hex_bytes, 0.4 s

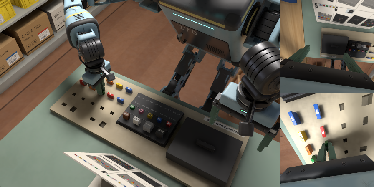R -182 782 682, 0 100 0, -52 0 -85, 8. L 210 534 327, 0 100 0, -79 0 62, 110. Camera 819, -2 76 64, 100 3 0

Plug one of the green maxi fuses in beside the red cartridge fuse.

801800774800800800FFF800800800800800800000
